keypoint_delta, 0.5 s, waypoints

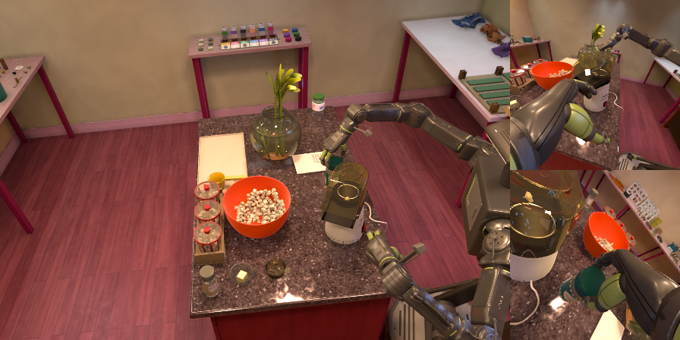R 255 1108 1270, 1 100 0, -90 1 -44, 56, tips 16 10 124, 24 82 126, 6 81 125, -10 43 56, -22 41 51. L 357 1061 795, 48 68 55, 60 20 -78, 85, tips 15 4 125, 24 -96 126, 7 -96 125, -10 -40 66, -22 -39 60. Base. Camera 2267, -5 66 75, 100 7 0

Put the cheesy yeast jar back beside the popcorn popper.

R487583508487500493513500507t501534493i498484498m500483496r499500500l500500500 L499500500498500503503502496t500500500i500500500m500500500r500500500l500500500 B500500500
